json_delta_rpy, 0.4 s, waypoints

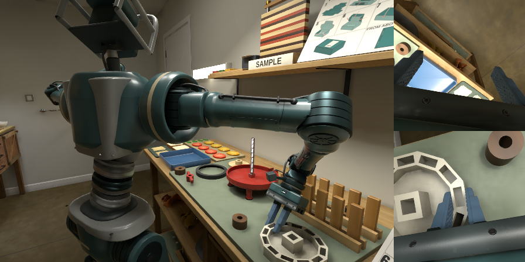R 238 -423 44, -47 25 -85, 48 88 -1, 21. L 302 359 353, 0 0 -100, 0 100 0, 110. Base. Camera -351 -561 461, 80 56 -20, 57 -82 -2

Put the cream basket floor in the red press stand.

{"right": {"position": {"x": 1.9, "y": 0.9, "z": 16.3}, "rotation": {"roll": 0.1, "pitch": -0.2, "yaw": -0.2}, "grip": 0.00}, "base": {"forward": 0.0, "left": 0.1, "turn_left": 0.0}}
